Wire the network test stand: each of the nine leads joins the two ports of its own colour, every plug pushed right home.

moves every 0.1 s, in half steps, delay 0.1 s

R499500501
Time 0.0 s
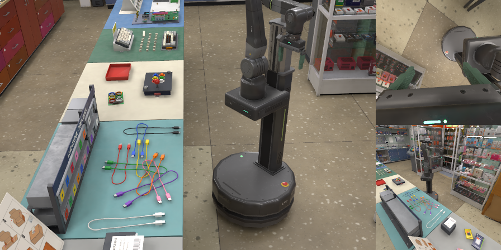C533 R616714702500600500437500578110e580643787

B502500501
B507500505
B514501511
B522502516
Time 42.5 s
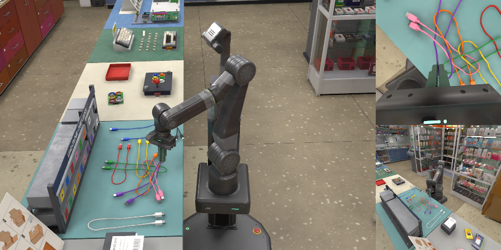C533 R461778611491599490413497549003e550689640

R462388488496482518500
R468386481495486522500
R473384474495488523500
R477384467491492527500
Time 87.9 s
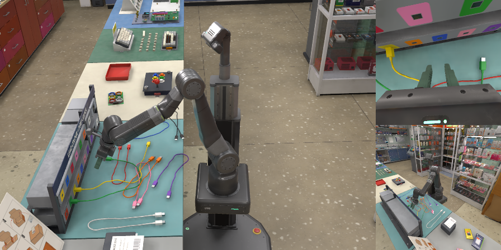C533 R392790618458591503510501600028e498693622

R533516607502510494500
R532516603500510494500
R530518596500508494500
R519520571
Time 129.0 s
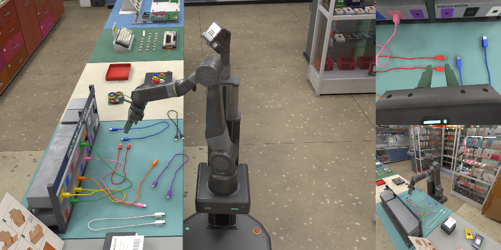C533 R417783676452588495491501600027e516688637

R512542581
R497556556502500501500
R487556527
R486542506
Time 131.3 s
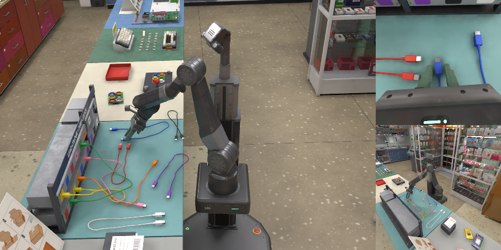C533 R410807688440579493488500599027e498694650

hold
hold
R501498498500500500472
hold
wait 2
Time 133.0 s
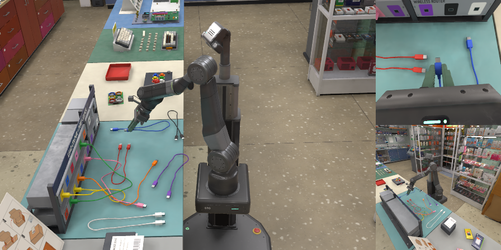C533 R417788686440579493489500599015e516689640

R478458405
R470472396500502500500
R468476395499502502500
R468478395500504500500
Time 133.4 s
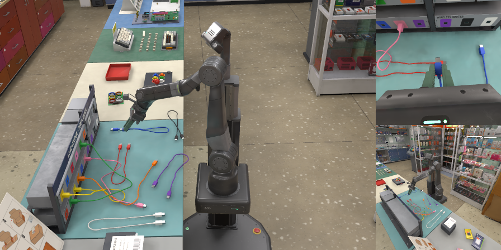C533 R413779666440580495491500600015e522687633

R466478397
R466478397500504500500
R468478397
R468478395497502501500
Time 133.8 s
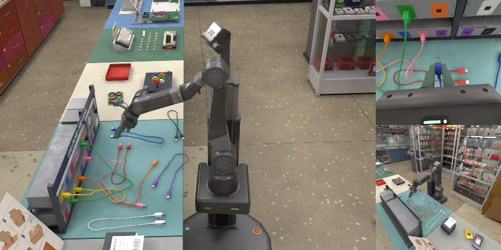C533 R405775644441581497494499600015e522687631

R466480397497502501500
R460494403498504499500
R453516411
R443546436500502500500
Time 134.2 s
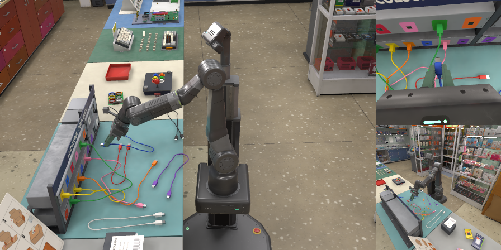C533 R397772623441581498497500600015e514689626

R441570462499502502500
R444582484499504502500
R453580495
R464564501500502500500
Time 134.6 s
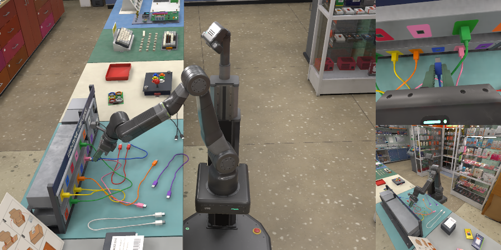C533 R384787616441581500499500600015e496694621

R476544503
R489522501
hold
hold
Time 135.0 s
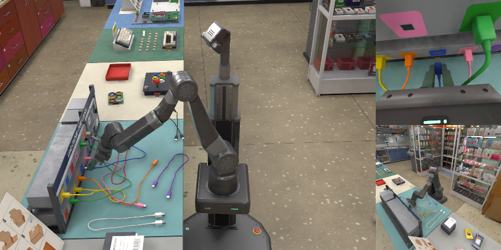C533 R380796616441581500499500600015e490696620

hold
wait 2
R502498501
R501498503
hold
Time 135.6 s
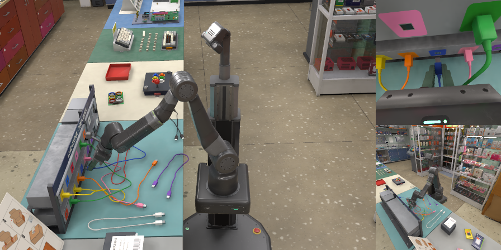C533 R380796616441581500499500600015e490696620

hold
hold
R496498499
R490498499
R487500500
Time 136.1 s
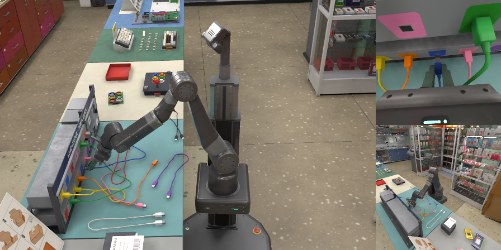C533 R379796616441581500499500600015e489697620

R487500500
R487498500
R485498500
R482500498499500502500
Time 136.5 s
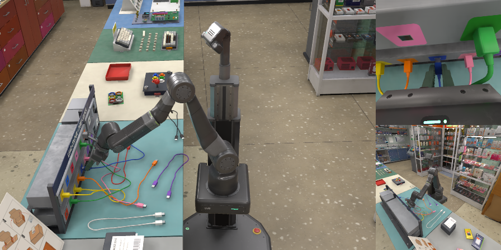C533 R376796616441581500500500600015e487698620

R475502498
R473506498500498506500
R472510497
R471506499
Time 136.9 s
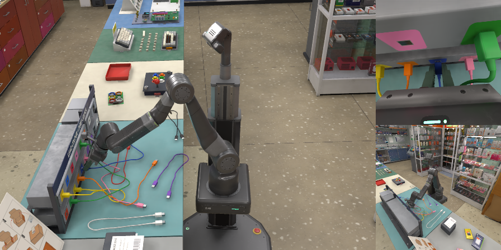C533 R374796616439579500500500600015e485699619

R479500500500498500500
R490498499501498498500
R498498499501500498500
R501498498
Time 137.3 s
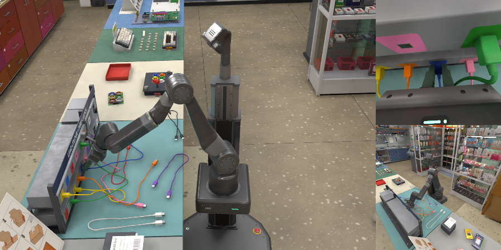C533 R373796616440580500500500600015e486699619

hold
hold
R500498500501498498513
hold
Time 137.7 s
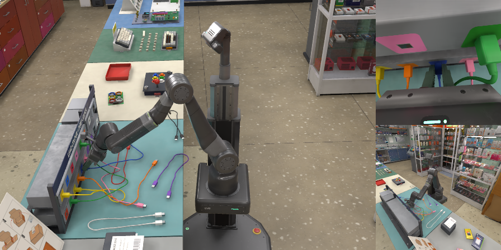C533 R373796616440580499500500600015e486698619

hold
hold
hold
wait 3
R509482499501498498495
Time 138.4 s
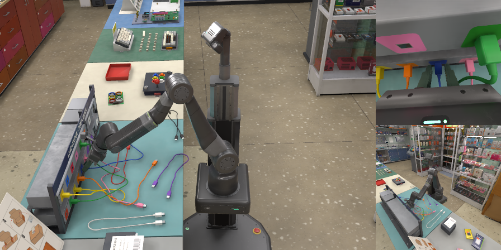C533 R374796616440580500500500600028e486698619

R519466500
R523458499501488498500
R525460500501476498500
R526464498501466498500
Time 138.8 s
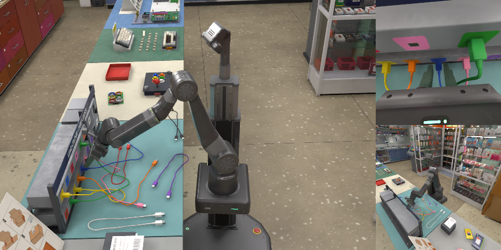C533 R377789616441581495491500600023e492695622

R529466495501458498500
R534470486501452498500
R541476477501446498500
R548484467501440498500
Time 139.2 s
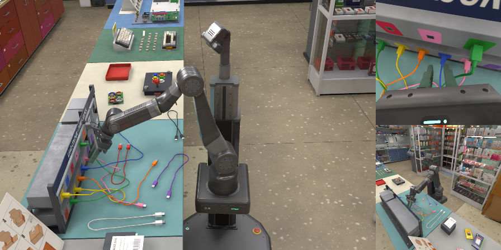C533 R384783613447581476459500591023e499693625

R553494460501434498500
R555504454503430499500
R554510450503426499500
R554514450503426497500
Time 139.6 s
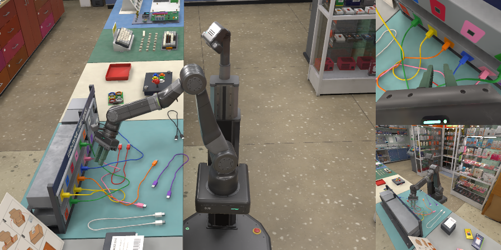C533 R395783604465582455420499560023e499692627

R556516451503426497500
R554514450503426499500
R554516450503426499500
R554514450503426499500
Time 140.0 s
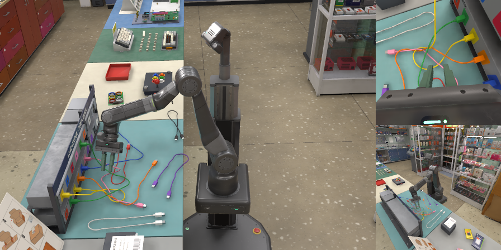C533 R406786594494584445401500510023e494694625

R556516451503426499500
R554514450504426501500
R553514452504426501500
R554514450502426501500
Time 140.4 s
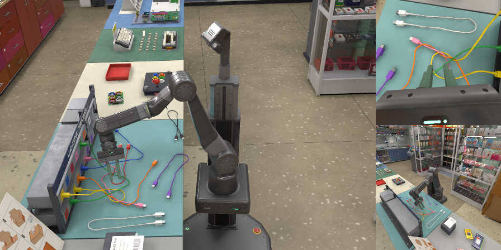C533 R418789583523585452410500457023e488697619

R553516452502428501500
R554514450501428503500
R553514452501428503500
R551514453501430503500
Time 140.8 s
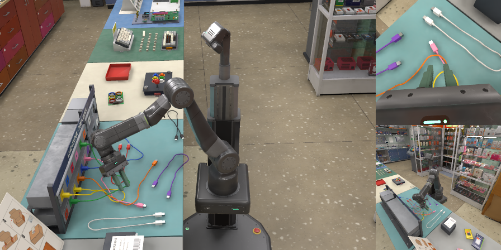C533 R429792573542586472445500417023e485700610

R547516458501436503500
R537516470501454503500
R526518483500472500500
R514512494500488500500
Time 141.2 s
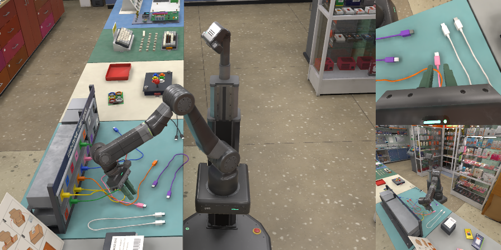C533 R436796566549587489478500403023e485702602

hold
hold
hold
R506510502499502502505
R511522504501504504500
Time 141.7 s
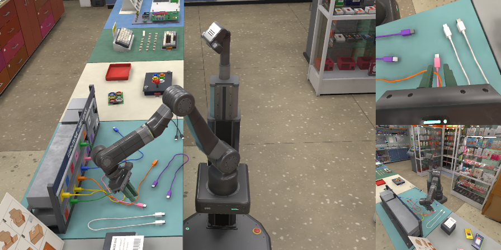C533 R437797566548587490479500402023e486702602

R516532503500506506500
R518536502501506504500
R516534501501504503500
R513528500
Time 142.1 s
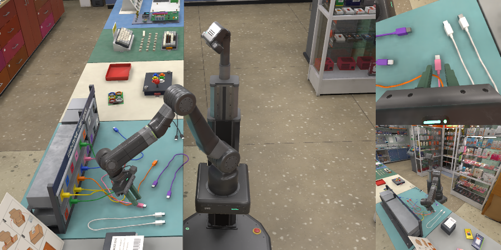C533 R440804566545588488475500403028e487702601

R509514499
hold
hold
hold
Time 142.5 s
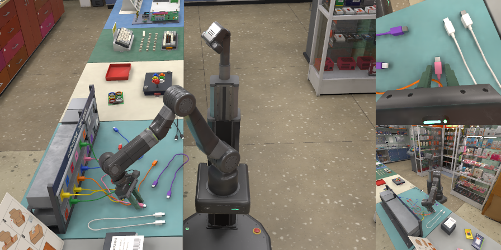C533 R441807566545589488475500403028e486702601

R502498501500500500472
hold
hold
hold
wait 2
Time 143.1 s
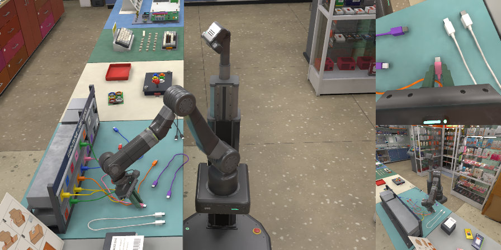C533 R441807566545588488475500403015e486702601

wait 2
R495482503
R486464506499504502500
R479448508499522502500
R476440509500544500500
R471436512501562498500
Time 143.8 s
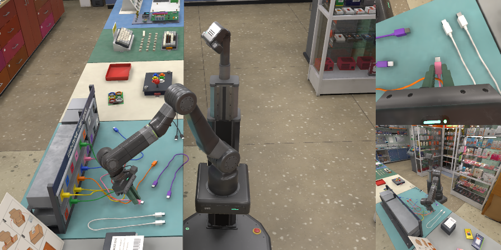C533 R438799567543589484464500407015e489700606

R468438515498570499500
R462442521498572499500
R457448528500572500500
R452458533500574500500
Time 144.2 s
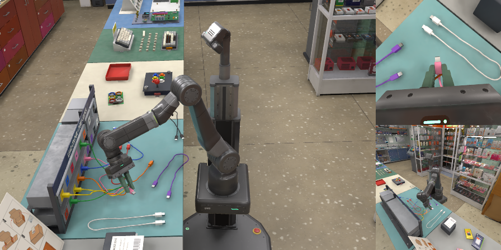C533 R430787571530588464423500436015e495695614

R450466537500574500500
R449474542500572500500
R448478544499572502500
R448480544499574502500
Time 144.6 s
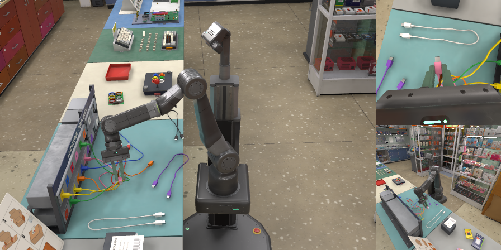C533 R419780579508588453401500484015e501692621

R448478544500574500500
R448480544500574500500
R448480544499572502500
R448480544499572502500
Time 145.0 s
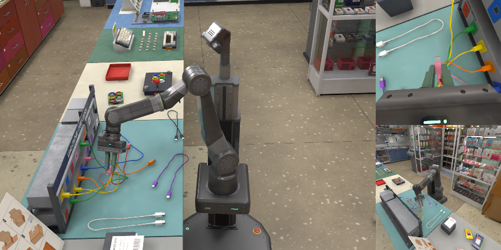C533 R407776588482588455407500538015e505691624

R447480546500574500500
R448480544500574500500
R448478544501574503500
R449480542501572503500
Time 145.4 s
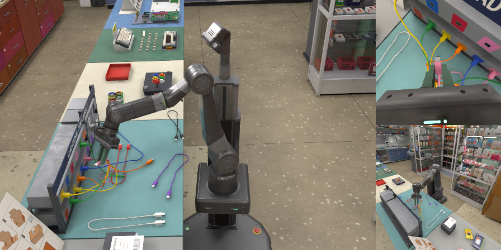C533 R396772598462588471440500580015e506691623

R449484540499570502500
R450490539499568502500
R454498533500560500500
R464510522500540500500
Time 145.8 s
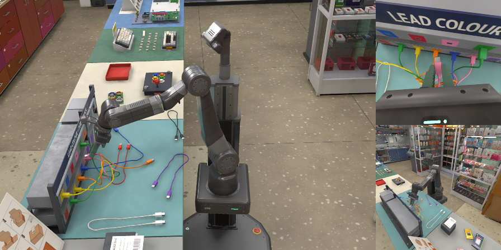C533 R385769606452587493486500599015e500692621

R474522510499520502500
R488518505
R497506501
hold
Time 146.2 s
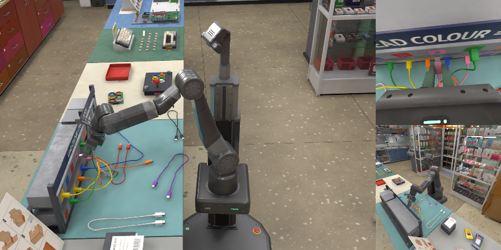C533 R380772609450587499499500600015e496694620

hold
R498498499
R492498499
R487500500
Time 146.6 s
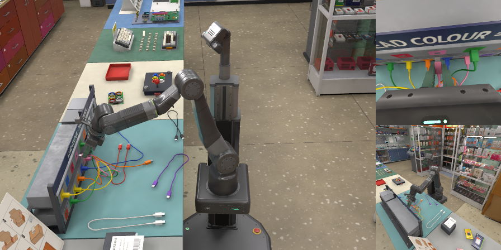C533 R379772609451587499499500600015e496694619

R487500500
R487498500
R485498500
R482500498
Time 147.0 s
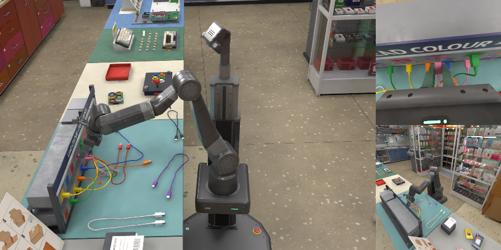C533 R376772609451587499499500600015e493695619

R475502498501500503500
R475506498500500506500
R473510498499500508500
R477506499
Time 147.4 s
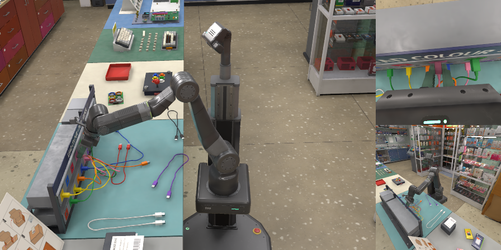C533 R374772609450587500500500600015e490696618

R479502500499500502500
R487500500
R498500499499500502500
hold
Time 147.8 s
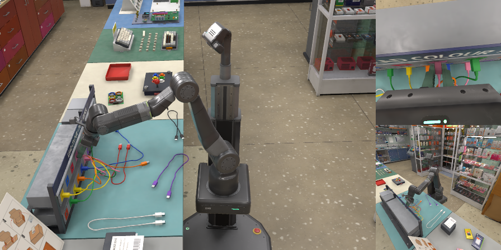C533 R374772609451587500500500600015e491696618

R498500499
hold
hold
R498500499500500500513
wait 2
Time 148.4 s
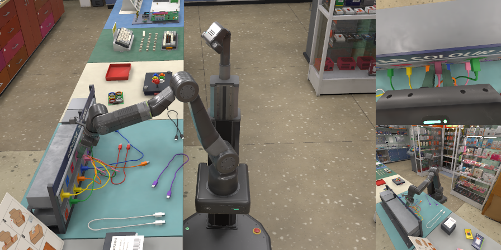C533 R374772609451587499500500600015e491696619

hold
R498500499
hold
hold
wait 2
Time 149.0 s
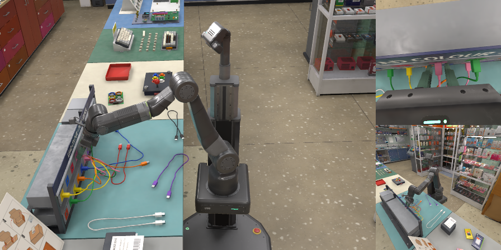C533 R373773608451587499500500600028e491696618

hold
hold
R513482500
R523466501502502501500
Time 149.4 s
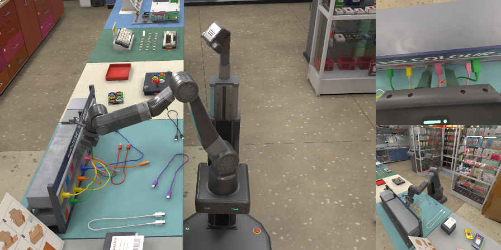C533 R374771608451587500500500600028e492696619

R533456502501520503500
R542460505500542500500
R553472513500558500500
R562488522500566500500
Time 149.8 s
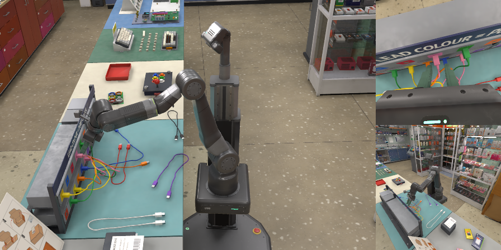C533 R383764610452587513525500597028e499693619

R567504528500572500500
R567512528500574500500
R565518527500576500500
R566522530500576500500
